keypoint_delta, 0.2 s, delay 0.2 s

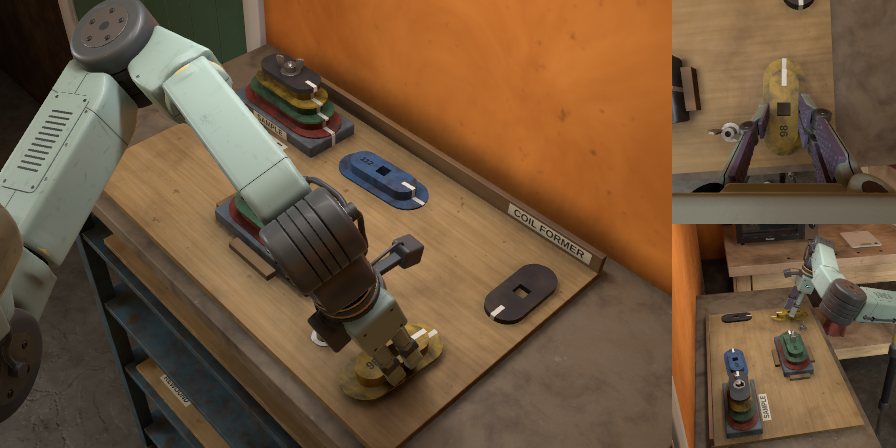R 57 690 518, 31 92 23, 61 0 -79, 35. Base. Camera 739, 0 69 72, 100 0 0

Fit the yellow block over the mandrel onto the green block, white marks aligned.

R476443540526500480497500485 B500500500
